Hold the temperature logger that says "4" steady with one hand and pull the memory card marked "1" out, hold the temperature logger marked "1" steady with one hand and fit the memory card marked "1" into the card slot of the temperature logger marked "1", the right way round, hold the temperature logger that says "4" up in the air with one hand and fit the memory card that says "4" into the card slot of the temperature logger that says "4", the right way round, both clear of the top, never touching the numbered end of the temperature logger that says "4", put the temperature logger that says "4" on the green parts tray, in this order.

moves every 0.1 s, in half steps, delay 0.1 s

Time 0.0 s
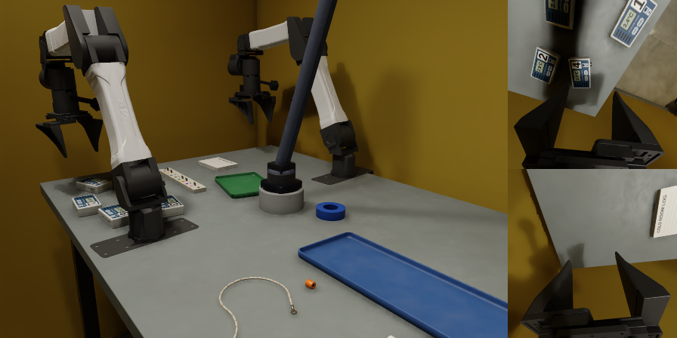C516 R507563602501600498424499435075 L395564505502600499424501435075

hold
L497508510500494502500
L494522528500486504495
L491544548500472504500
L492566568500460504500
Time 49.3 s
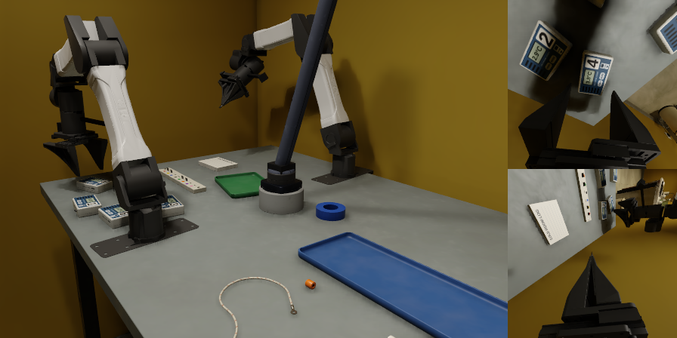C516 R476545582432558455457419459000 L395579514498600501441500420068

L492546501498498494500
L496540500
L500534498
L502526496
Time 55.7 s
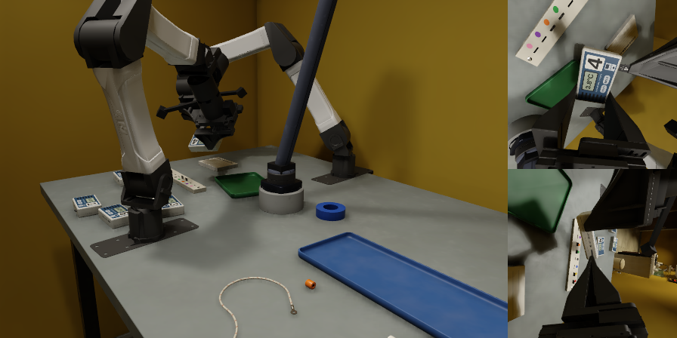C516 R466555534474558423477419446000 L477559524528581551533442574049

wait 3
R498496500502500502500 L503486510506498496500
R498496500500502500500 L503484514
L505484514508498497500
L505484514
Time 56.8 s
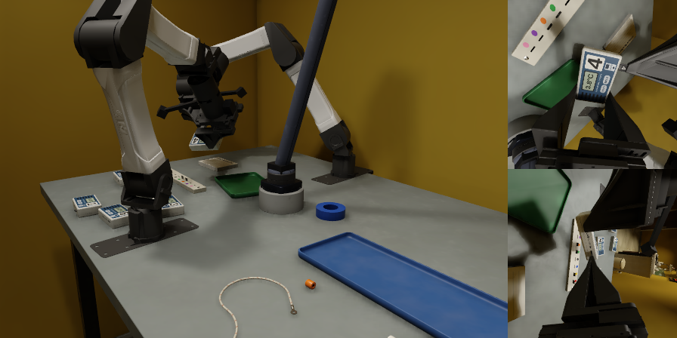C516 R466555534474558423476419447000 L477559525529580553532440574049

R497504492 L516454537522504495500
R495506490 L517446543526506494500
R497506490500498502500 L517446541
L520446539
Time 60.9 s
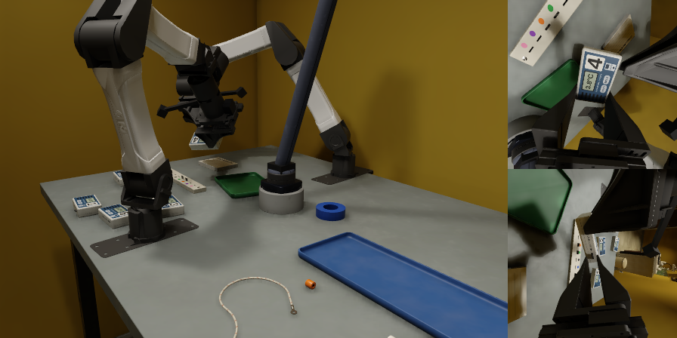C516 R466555534473559424475420446018 L477558526528580553532440573049

R506486599502522502500 L526500508488496501500
R507492617504530504517 L550510503474490502500
R510490629504534504500 L581526491455482507500
R516490633504536504515 L596544474441476516500
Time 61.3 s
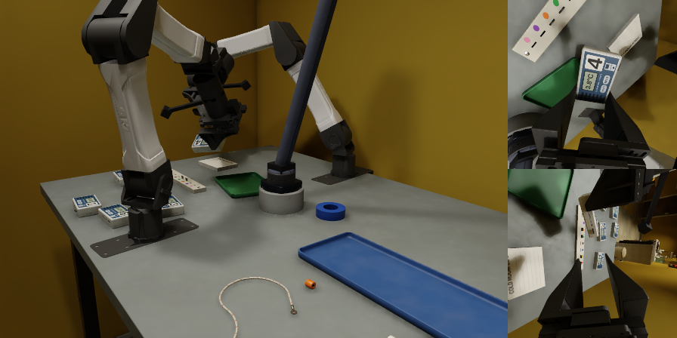C516 R467551551462560429470420448049 L480561525526585546530448580049

R522486630506536506500 L597556458438472526500
R525488610506530506506 L583558451446474531500
R523492582504522504500 L561554456460480530500
R515492553502514502500 L536548468475486522500
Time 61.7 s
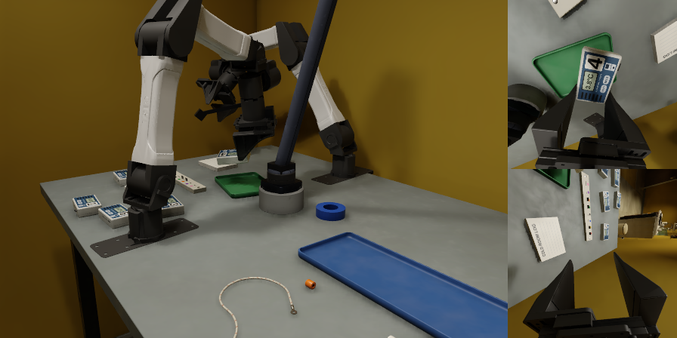C516 R470549571448560440462420453070 L496569520512598517521480596049

R508494527 L515542479487492515500
L505532490495496510500
L500518498
hold
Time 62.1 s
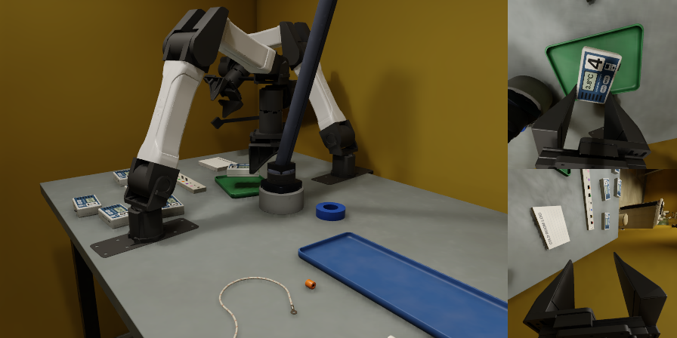C516 R473548580442560445460420455070 L502578514500600502515498599049

hold
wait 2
L496508500498506500500
L496508502498510496500
L498516500498516496500
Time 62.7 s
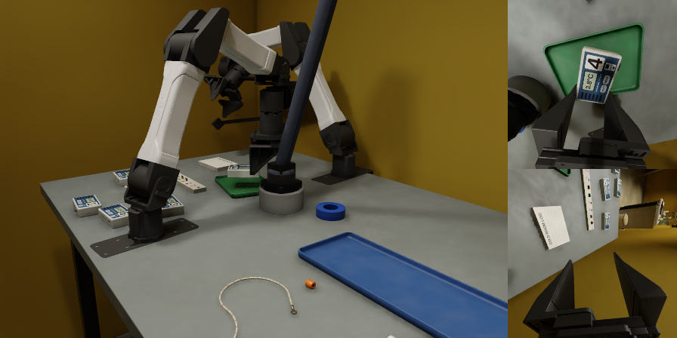C516 R473548580442560445460420455070 L502578514500600502515498599049

L496522502498516496500
L496528504498512496500
L496534504498508498500
L496532502
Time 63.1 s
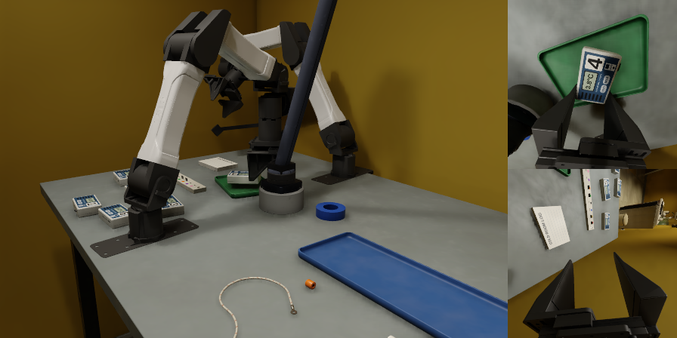C516 R473548580442560445460420455070 L502583514502600500525500597049

L496528500
L496524498
L496524498
L496524498
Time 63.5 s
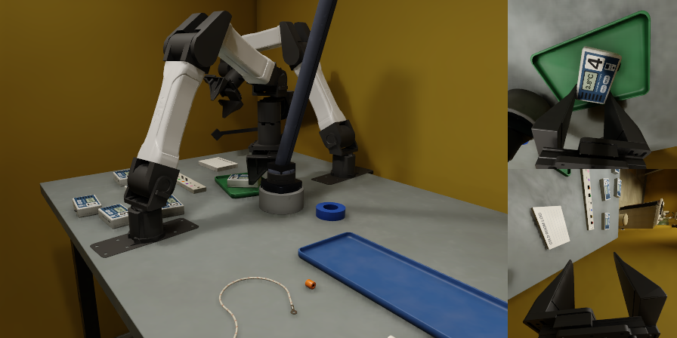C516 R473548580442560445460420455070 L502585515503600501526499597049

hold
hold
L498512498498500500520
L500502500
L500502500
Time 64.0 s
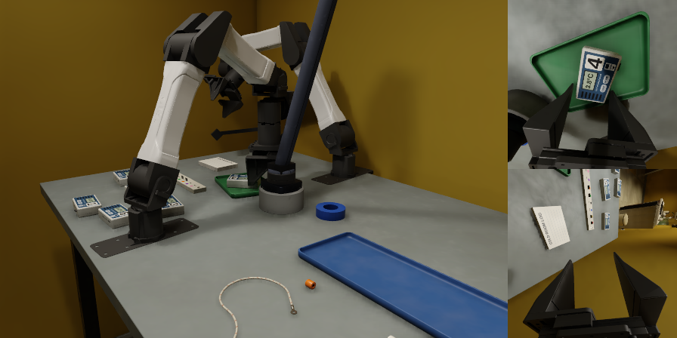C516 R473548580442560445460420455070 L502585515502600501526498597069

L500500500
L504486504500500498500
L504468506
L499442508502500496500
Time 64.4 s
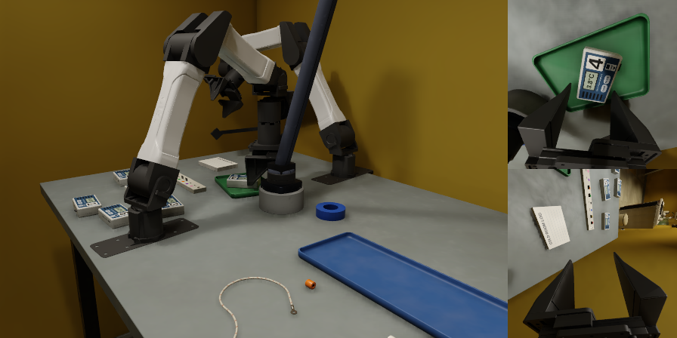C516 R473548580442560445460420455070 L502584515502600500526499597069

L491418509
L475396512506500492500
L463386514509500491500
L461400510
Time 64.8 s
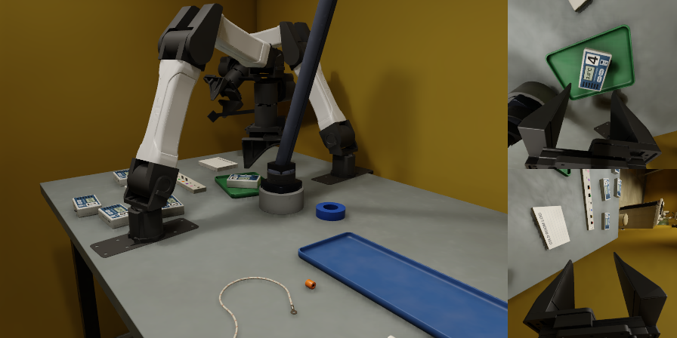C516 R473548580442560445460420455070 L499571516503600501526498597069

L470424506506502494500
L484456501
L492476499
L498486502502500496500
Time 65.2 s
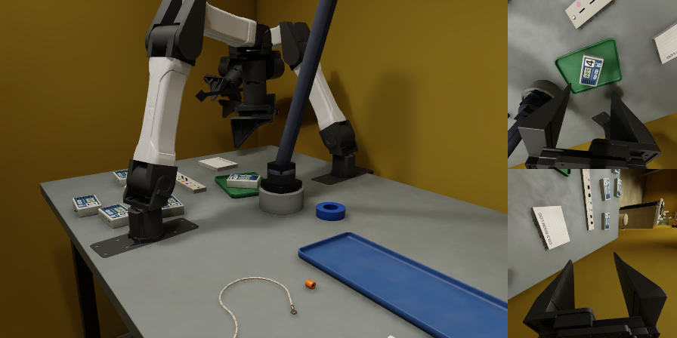C516 R473548580442560445460420455070 L494560517504600504526495596069

L500486502
L500486502
hold
hold
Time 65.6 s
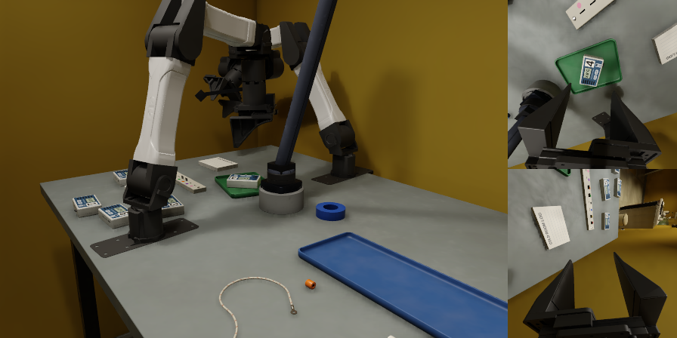C516 R473548580442560445460420455070 L494560517504600504526495596069

hold
hold
hold
hold
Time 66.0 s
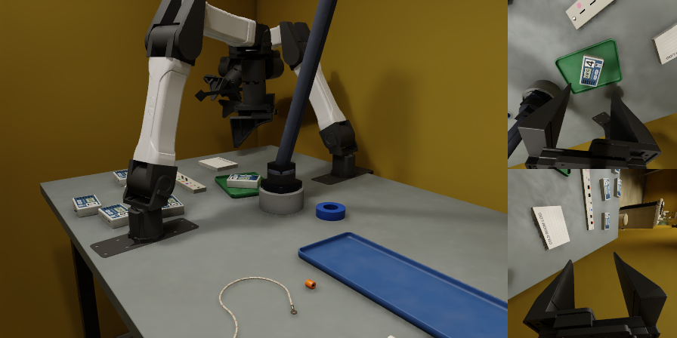C516 R473548580442560445460420455070 L494560517504600504526495596069

done
